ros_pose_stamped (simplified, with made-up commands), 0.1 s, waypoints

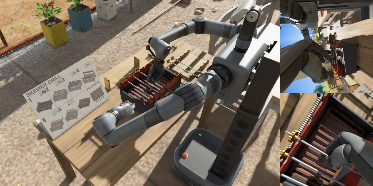R 454 189 146, 16 73 -67, -7 -67 -74, 0, tips 16 44 122, 24 52 124, 6 50 124, -13 47 120. L 359 523 261, 67 -48 -57, 56 83 -4, 34, tips 17 -22 123, 26 -72 125, 6 -72 125, -13 -40 66. Base. Camera -170 1041 1165, 43 -53 -73, -78 -62 -1
right_pose: {position: {x: 0.4544, y: 0.1892, z: 0.1457}, orientation: {x: -0.911, y: 0.066, z: -0.058, w: 0.403}}
right_gripper: {position: 0.0000}
right_thumb: {thumb_x: 0.0162, thumb_y: 0.0435, thumb_z: 0.1219}
right_index: {index_x: 0.0239, index_y: 0.0517, index_z: 0.1242}
right_middle: {middle_x: 0.0056, middle_y: 0.0501, middle_z: 0.1240}
right_ring: {ring_x: -0.0126, ring_y: 0.0468, ring_z: 0.1199}
left_pose: {position: {x: 0.3592, y: 0.5232, z: 0.2610}, orientation: {x: 0.253, y: 0.850, z: -0.151, w: 0.437}}
left_gripper: {position: 0.0341}
left_thumb: {thumb_x: 0.0169, thumb_y: -0.0216, thumb_z: 0.1234}
left_index: {index_x: 0.0258, index_y: -0.0723, index_z: 0.1246}
left_middle: {middle_x: 0.0056, middle_y: -0.0721, middle_z: 0.1248}
left_ring: {ring_x: -0.0131, ring_y: -0.0403, ring_z: 0.0662}
base: {forward: 0.0000, left: 0.0000, turn_left: 0.000}

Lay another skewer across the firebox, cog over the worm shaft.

right_pose: {position: {x: 0.4547, y: 0.1893, z: 0.1435}, orientation: {x: -0.911, y: 0.066, z: -0.058, w: 0.402}}
right_thumb: {thumb_x: 0.0189, thumb_y: 0.0579, thumb_z: 0.1158}
right_index: {index_x: 0.0230, index_y: 0.0413, index_z: 0.1198}
right_middle: {middle_x: 0.0056, middle_y: 0.0464, middle_z: 0.1215}
right_ring: {ring_x: -0.0127, ring_y: 0.0461, ring_z: 0.1195}
left_pose: {position: {x: 0.3596, y: 0.5233, z: 0.2612}, orientation: {x: 0.253, y: 0.851, z: -0.150, w: 0.435}}
left_gripper: {position: 0.0345}
left_thumb: {thumb_x: 0.0170, thumb_y: -0.0208, thumb_z: 0.1232}
left_index: {index_x: 0.0262, index_y: -0.0722, index_z: 0.1247}
left_middle: {middle_x: 0.0056, middle_y: -0.0723, middle_z: 0.1240}
left_ring: {ring_x: -0.0132, ring_y: -0.0403, ring_z: 0.0663}
